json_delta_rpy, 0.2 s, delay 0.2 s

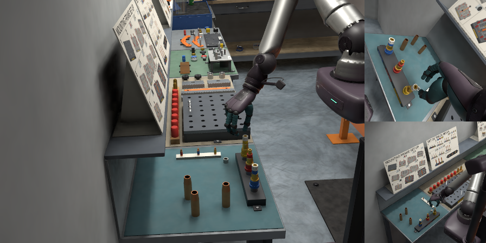R 401 -56 138, 1 -1 -100, 88 48 1, 28, tips 14 25 124, 24 68 125, 6 68 125, -10 40 62, -22 39 57. Base. Camera 650 1075 753, -5 -89 -45, -100 8 -6

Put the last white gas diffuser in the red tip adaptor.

{"arm": {"position": {"x": 12.6, "y": -6.5, "z": -33.4}, "rotation": {"roll": 0.0, "pitch": 0.2, "yaw": 3.7}, "ring": {"ring_x": 0.0, "ring_y": -0.1, "ring_z": 1.3}}}
